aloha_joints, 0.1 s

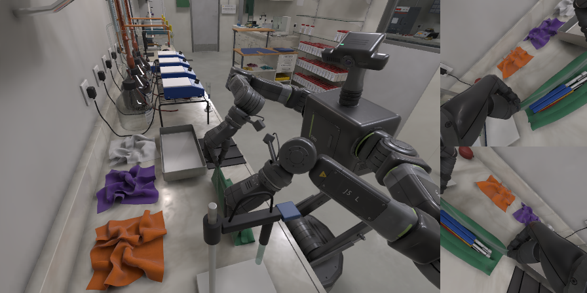R joints 114 13 -88 92 -109 85 -106, 533 39 106, 0 0 -100, 100 9 0, 0, tips 14 38 126, 20 50 125, 4 51 126, -13 47 122, -28 49 109. L joints 105 58 -77 108 73 -80 45, 536 254 103, 2 -1 -100, -100 8 -2, 0, tips 15 -37 125, 21 -50 126, 4 -48 126, -13 -48 122, -28 -49 109. Torso joints 208. Base. Camera 675 561 547, -23 -79 -57, -96 26 2
[1.837, 1.014, -1.340, 1.881, 1.280, -1.402, 0.787, 0.00, 0.015, -0.037, 0.125, 0.021, -0.050, 0.126, 0.004, -0.048, 0.126, -0.013, -0.048, 0.122, -0.028, -0.049, 0.109, 1.998, 0.232, -1.532, 1.606, -1.899, 1.487, -1.844, 0.00, 0.014, 0.038, 0.126, 0.020, 0.050, 0.125, 0.004, 0.051, 0.126, -0.013, 0.047, 0.122, -0.028, 0.049, 0.109, 0.208, 0.000, 0.000, 0.000]

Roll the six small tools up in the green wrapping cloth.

[1.833, 1.055, -1.329, 1.953, 1.287, -1.417, 0.816, 0.00, 0.016, -0.052, 0.120, 0.020, -0.042, 0.123, 0.004, -0.044, 0.124, -0.013, -0.047, 0.122, -0.028, -0.049, 0.109, 2.005, 0.246, -1.526, 1.680, -1.893, 1.513, -1.790, 0.00, 0.016, 0.054, 0.121, 0.020, 0.041, 0.122, 0.004, 0.048, 0.124, -0.013, 0.047, 0.122, -0.028, 0.049, 0.109, 0.208, 0.000, 0.000, 0.000]
